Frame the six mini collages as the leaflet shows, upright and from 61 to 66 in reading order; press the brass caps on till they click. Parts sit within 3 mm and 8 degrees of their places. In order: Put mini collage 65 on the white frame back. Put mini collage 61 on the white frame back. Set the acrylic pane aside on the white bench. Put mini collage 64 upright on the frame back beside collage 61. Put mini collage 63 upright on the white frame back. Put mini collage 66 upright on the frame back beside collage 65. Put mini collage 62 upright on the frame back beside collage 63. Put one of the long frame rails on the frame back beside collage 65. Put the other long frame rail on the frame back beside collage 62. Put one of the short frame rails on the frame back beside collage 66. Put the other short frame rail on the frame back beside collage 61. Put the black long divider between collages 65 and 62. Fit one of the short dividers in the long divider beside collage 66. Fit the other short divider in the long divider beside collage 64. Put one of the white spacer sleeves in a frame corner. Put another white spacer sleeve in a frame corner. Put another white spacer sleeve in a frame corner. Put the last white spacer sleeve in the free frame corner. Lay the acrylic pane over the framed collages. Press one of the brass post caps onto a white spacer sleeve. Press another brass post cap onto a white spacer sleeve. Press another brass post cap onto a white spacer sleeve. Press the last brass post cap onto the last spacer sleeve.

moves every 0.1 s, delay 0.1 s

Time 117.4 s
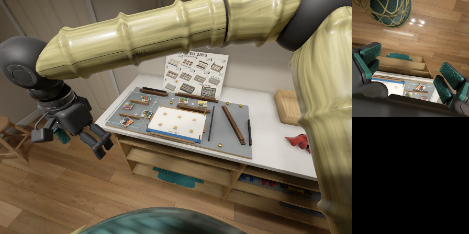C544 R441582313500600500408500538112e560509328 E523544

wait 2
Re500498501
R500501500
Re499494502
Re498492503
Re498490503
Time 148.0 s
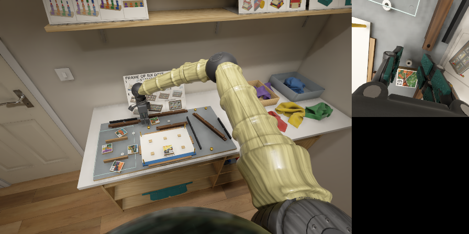C544 R449678433500600500476500597041e544563387 E476544

hold
hold
R500508500500500500486
R501517500
R500519500
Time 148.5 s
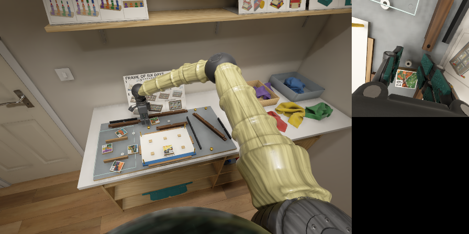C544 R449682434500600500476500597029e543565387 E476544

R500515500
R500508499
hold
hold
R500500500500500500472
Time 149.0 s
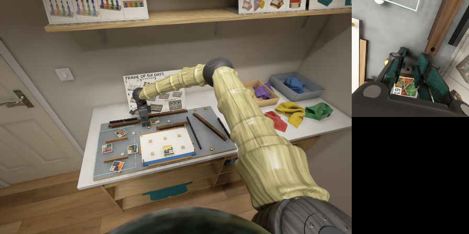C544 R449686434500600500476500597027e542568387 E476544

hold
hold
R500499499
hold
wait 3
R499490500
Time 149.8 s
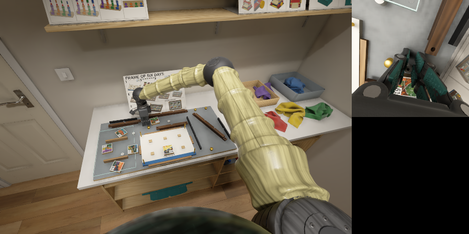C544 R450686433500600500476500597015e542568387 E476544

R498481499
R491477492
R484482485
R478494482
R478506482
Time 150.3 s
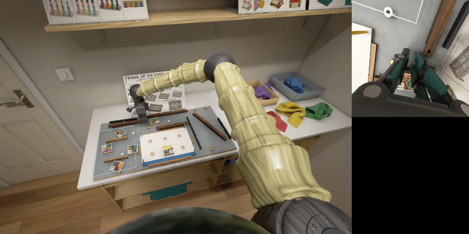C544 R445678430500600500476500597015e540562387 E476544

R485513488
R495513495
R499508499
hold
hold
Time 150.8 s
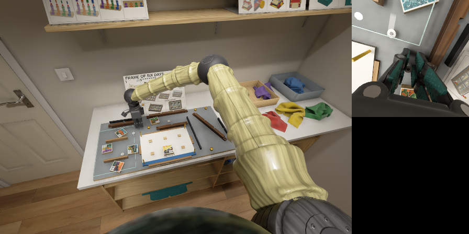C544 R440683425500600500476500597015e536565386 E476544

hold
hold
hold
R501500499
hold
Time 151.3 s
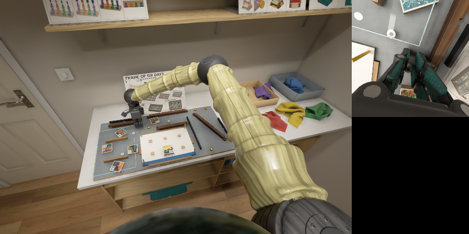C544 R440683425500600500476500597015e537565386 E476544

R500499499
hold
hold
R500503500
R500507500
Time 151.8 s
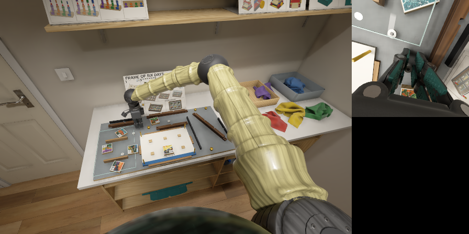C544 R440683425500600500476500597015e537565386 E476544

R500508500
R499506500
hold
R500501500
hold
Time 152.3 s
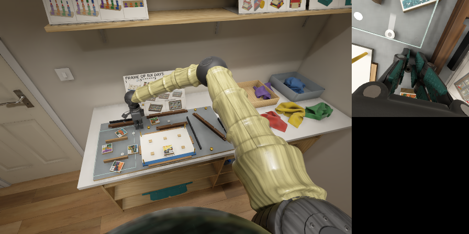C544 R440686425500600500476500597015e536567386 E476544

hold
R500499500500500500510
R500499500501500500506
hold
hold
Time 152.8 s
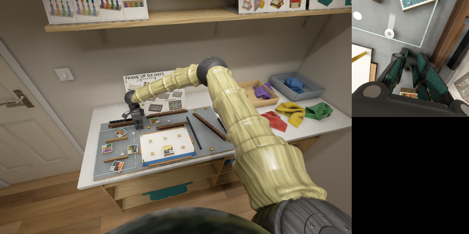C544 R440686425500600501476499597021e536567386 E476544

R499498499
R500489499
R500476500500499500540
R501459500500500500540
R501449500499501500540
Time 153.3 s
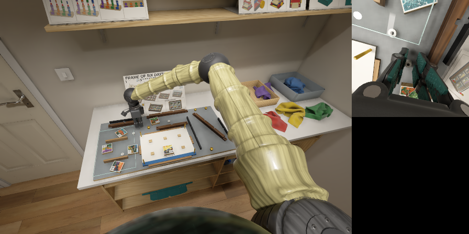C544 R440676425500600501476499597035e538561386 E476544

R502449501499506500540
R505458503500511499519
R506473503500515499500
R508486504499517500500
R513495508499522500500
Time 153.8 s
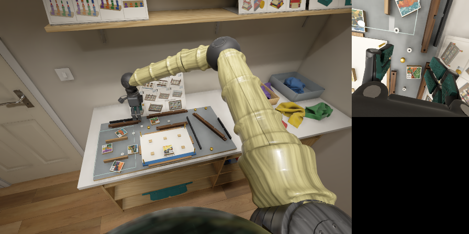C544 R443657427500600500496500600076e544549385 E476544

R517499511500527500500
R519500511500532500500
R520499511500535500500
R521499512500536500500
R521499512500536500500
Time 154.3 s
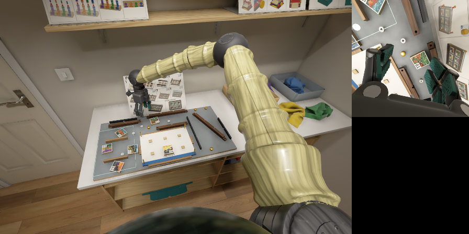C544 R454657434500600500559500581076e550546385 E476544

R520500511500533500500
R517500510501529500500
R514501509501524500500
R512505507500519500500
R509520505500516500500
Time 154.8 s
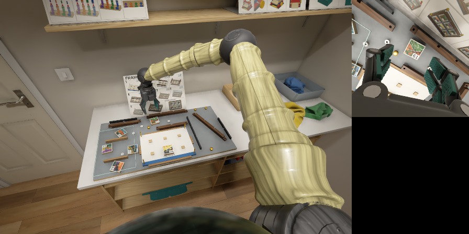C544 R462658438500600500588500548076e554544384 E476544

R507535504500513500500
R503542502500508500500
R501539501
R500529500
R500519499
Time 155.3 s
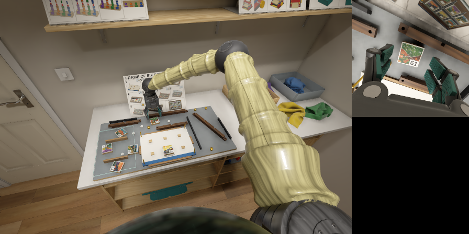C544 R464678440500600500593500536076e550555386 E476544

R500509499
hold
hold
hold
hold
R500507500500500500494
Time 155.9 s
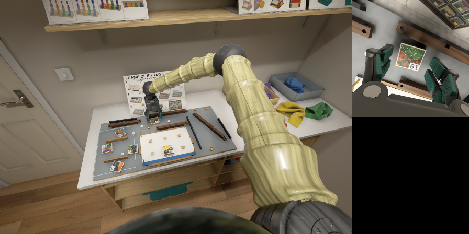C544 R464679440500600500593500536076e550556386 E476544

R500515500
R500517499
R499513499
R500506500
R500501500
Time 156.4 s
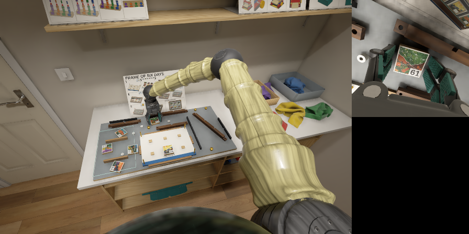C544 R464686439500600500593500536070e548560387 E476544

hold
R500500499500500499460
R500500500500500499460
R499499500500500500460
hold
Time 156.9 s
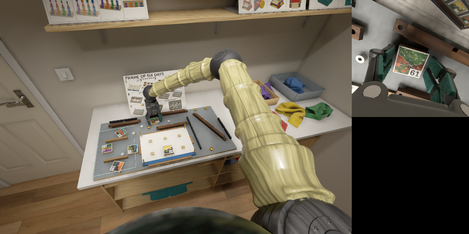C544 R464686439500600500593500536070e548560387 E476544

hold
R500500500500500500460
R500500500500500500490
R500500500500500500490
R500500500500500500490
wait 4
R500490499
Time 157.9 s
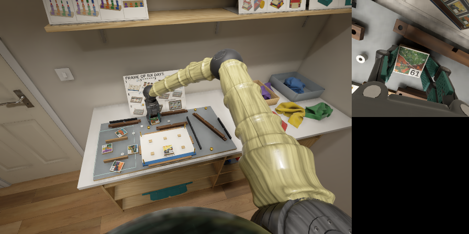C544 R464686440500600500593500536057e548560387 E476544

R500479497
R499474484500501500500
R498478467500502500500
R497485452500504500500
R497492443499505500500
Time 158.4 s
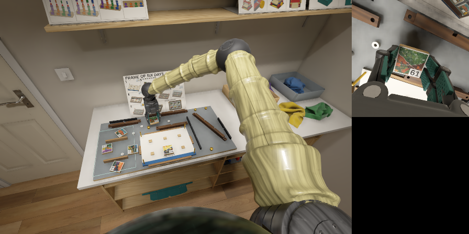C544 R463675427500600501594500533057e553549385 E476544

R499498439499505499500
R498501440499505499500
R498505446499505500500
R498508456499504500500
R499512472
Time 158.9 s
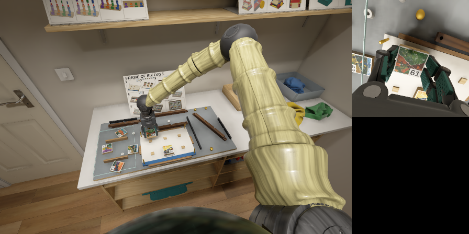C544 R463677399500600501597500524057e552539383 E476544

R499512487
R500508496
hold
hold
hold
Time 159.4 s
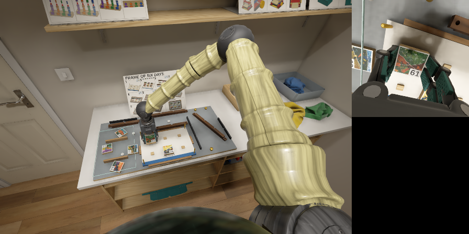C544 R463680395500600500597500524057e550541384 E476544

R498501500
R498504501
R499505500
R500505500
R500504500
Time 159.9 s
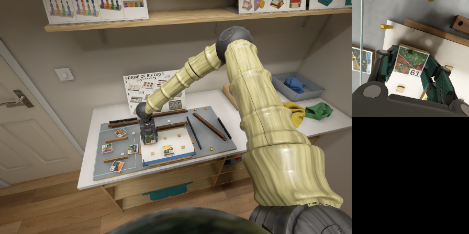C544 R462682395500600500597500524057e549542384 E476544

R500503500
R499502500
hold
R500500499
R500500499
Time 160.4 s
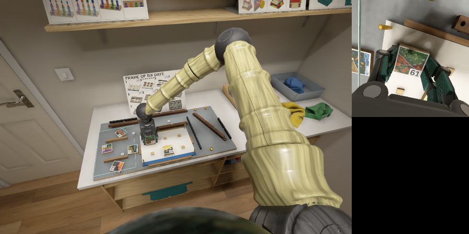C544 R462683395500600500597500524057e549543384 E476544

hold
hold
R500500500500500500510
hold
hold
hold
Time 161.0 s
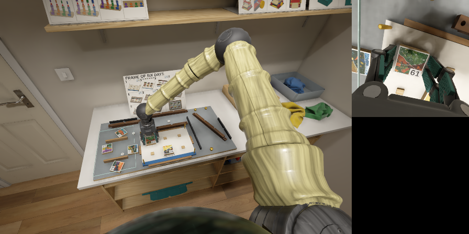C544 R462683395500600500597500524067e549543384 E476544

R500494500
R500485500
R509476503500499500471
R523473508500498500500
R537477512499496500500
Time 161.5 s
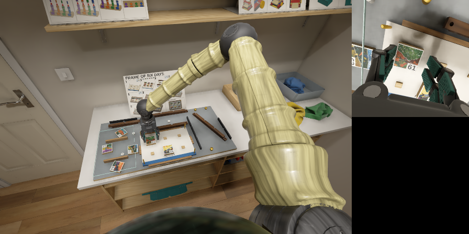C544 R469673398500600500596500526040e556537383 E476544

R547485517499495500500
R552493519500494500500
R553497519500493500500
R553498519500493499500
R552499518500493499500
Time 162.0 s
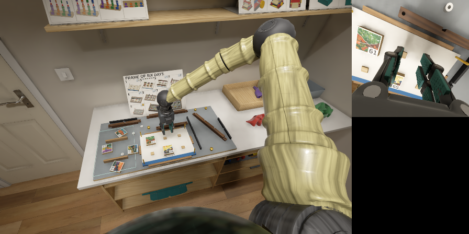C544 R496670408500600500593500538038e582536378 E476544

R552500519500492500500
R553500519500492500500
R553499519500492499500
R552500519500493499500
R552500519500493499500
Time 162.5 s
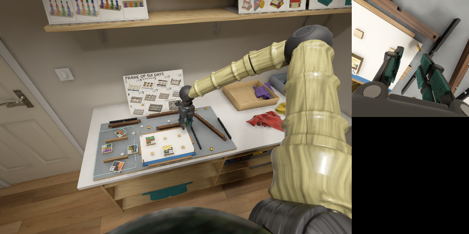C544 R522670417500600500587500550038e605539370 E476544

R551500518500493500500
R553501519500493500500
R552503518500494499500
R547505517501495499500
R538508514501496499500
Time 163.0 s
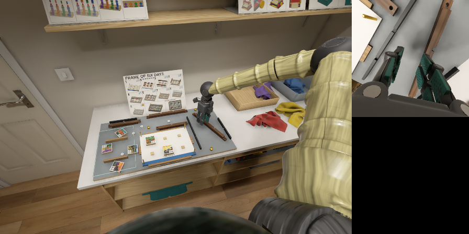C544 R550672427500600500580500560038e623544361 E476544

R527510510
R513511505500499499500
R504509501
hold
R499500499
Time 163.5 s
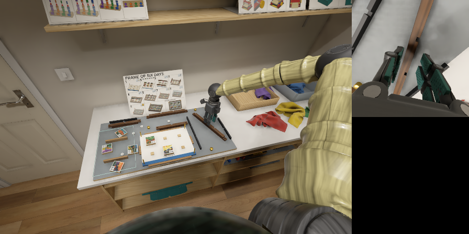C544 R558677430501600500579500561038e625547360 E476544

hold
hold
R499500500
hold
R498499500
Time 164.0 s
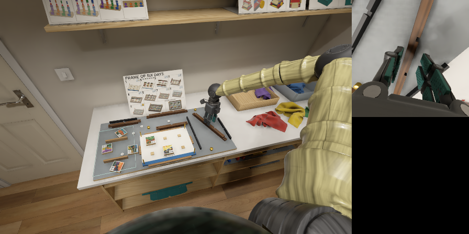C544 R557677430501600500579500561038e625547361 E476544

hold
hold
hold
R499506497500501500494
R498512496
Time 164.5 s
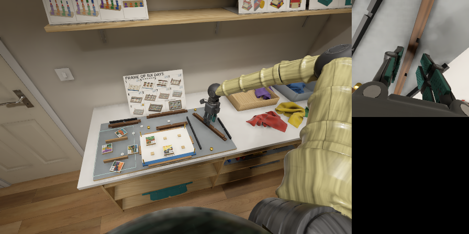C544 R557679429501600500579500561033e624548361 E476544

R498514497
R499511499
R500506499
hold
hold
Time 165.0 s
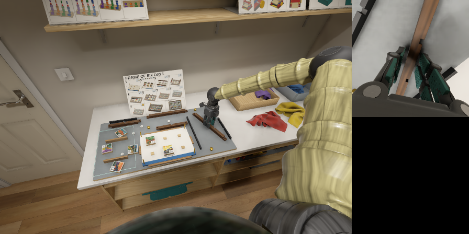C544 R557683429501600500579500561032e623549363 E476544

R499499500500500501468
hold
hold
hold
hold
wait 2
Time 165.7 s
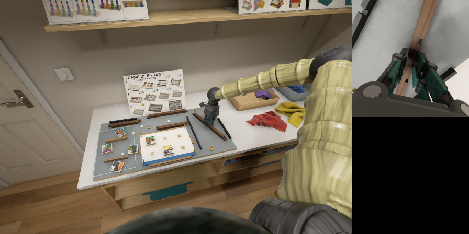C544 R557682429500600500579500561020e623550362 E476544

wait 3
R500499499
hold
R500499499
hold
hold
R499490499
R498482499501501499500
R492483497501505500500
R486489493500510500500
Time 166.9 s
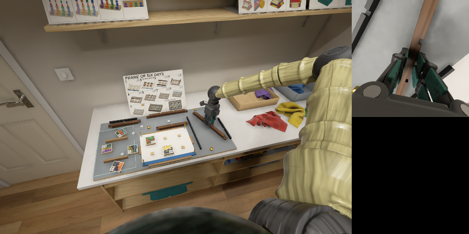C544 R556678429500600501580500559020e625547361 E476544

R480495492499515500500
R478500492499516500500
R484506493500512500500
R492509495500506500500
R497506498
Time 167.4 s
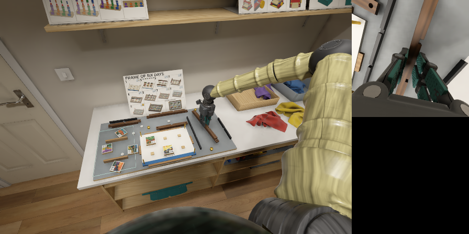C544 R548679425500600500592500539020e619545364 E476544

hold
hold
hold
R499502500
R499506501
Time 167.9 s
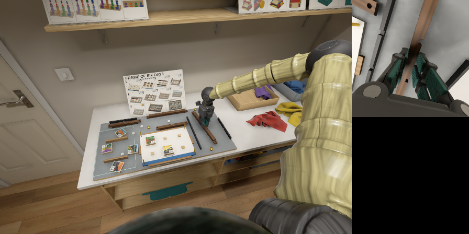C544 R547679425500600500592500539020e619546365 E476544

R500508501
R500507501
hold
hold
hold
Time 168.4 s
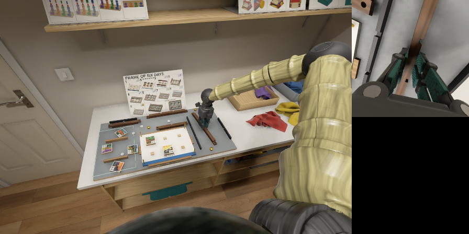C544 R547682426500600500592500539020e617547366 E476544

R499500499500500499510
R499500500500501499509
hold
hold
R500498499
R501490499
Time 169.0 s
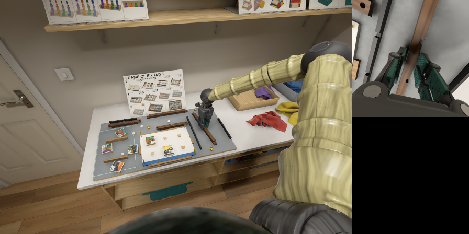C544 R547683426501600500592499538029e617547366 E476544

R504482498500500500497
R517479494500501500500
R532481489500503500500
R543487487500506500500
R548494486500507500500e545512466
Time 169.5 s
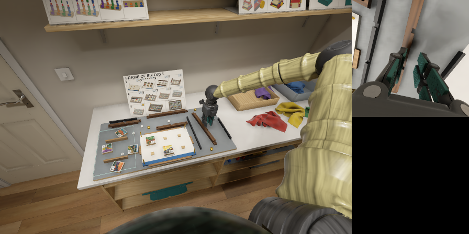C544 R557674423500600500594500535026e631545356 E476544

R550500486500506500500e544516464
R547502486500506500500e539518465
R540505487500505499500
R531507490499504499500
R518509494
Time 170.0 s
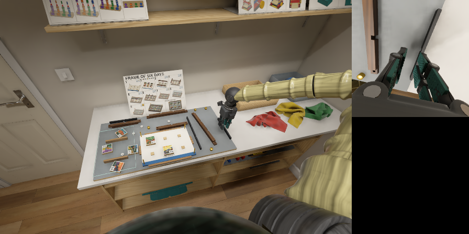C544 R582675416500600500597500524026e650555339 E476544

R508510498
R501506499
R499501499
hold
hold
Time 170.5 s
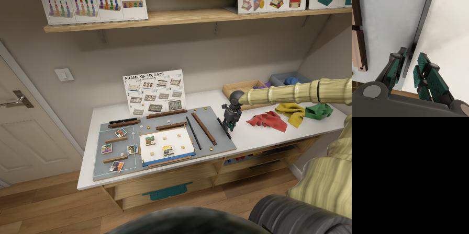C544 R584679415500600500597500524026e650555338 E476544

hold
hold
R499500500
hold
hold
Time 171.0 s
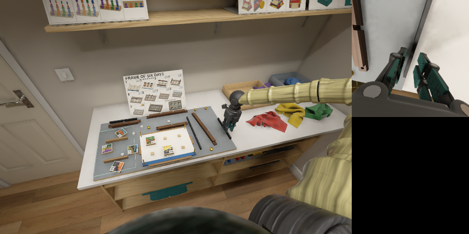C544 R584678415501600500597500524026e650555339 E476544

R500500500
hold
hold
R499505499501500500494
R500511499
